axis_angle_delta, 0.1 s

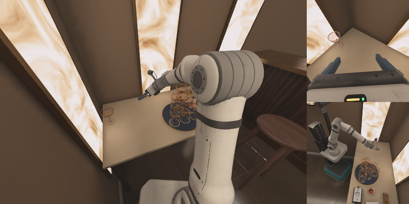R 599 241 240, 30 66 -69, 91 -42 -1, 110. Base. Head 3 40. Camera 9 154 662, 77 3 -64, 4 -100 0

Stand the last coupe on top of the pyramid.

position: -1.4 5.5 -1.2; rotation: -0.04 -0.01 1.00 7.9
base: 0.0 0.0 0.0
